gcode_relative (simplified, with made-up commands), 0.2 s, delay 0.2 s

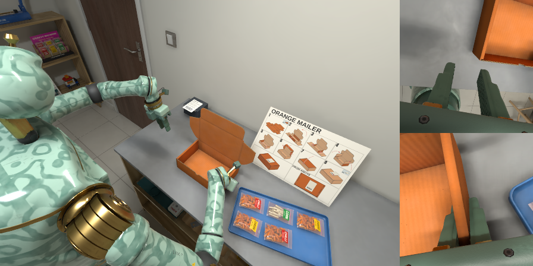R 540 -307 850, 57 0 -82, 0 -100 0, 9. L 475 23 1045, 11 -21 -97, -3 -98 21, 30. Base. Camera 62 -488 1657, 56 43 -71, 62 -78 2

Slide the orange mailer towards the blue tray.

T1 G91 G1 X-0.1 Y0.4 Z0.7 A-0.1 B0.1 C0.0 S30.1
